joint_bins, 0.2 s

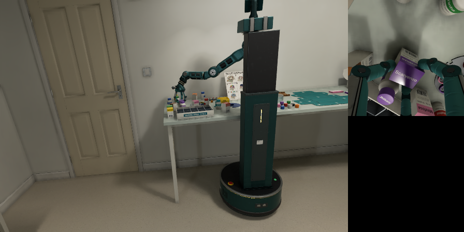R joints -62 50 42 30 -65 129, 312 553 924, 0 0 -100, 30 -96 0, 49, tips 0 -31 153, 30 17 153, -29 16 153. Torso joints 738. Base. Camera -1547 612 1396, 95 1 -31, -2 -100 -9

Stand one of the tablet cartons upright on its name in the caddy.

128 128 128 128 128 128 56 128 130 126 124 125 126 132 126 125 128 128 128 128
